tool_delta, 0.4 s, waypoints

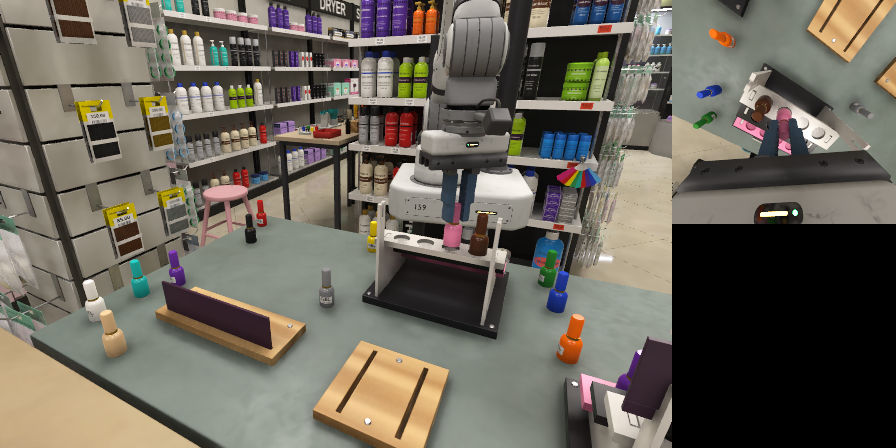R 178 197 523, 0 100 0, -99 0 -16, 14. Base. Camera 366, -1 38 93, 100 1 0

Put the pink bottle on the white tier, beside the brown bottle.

R499501502500500500486 B500500500
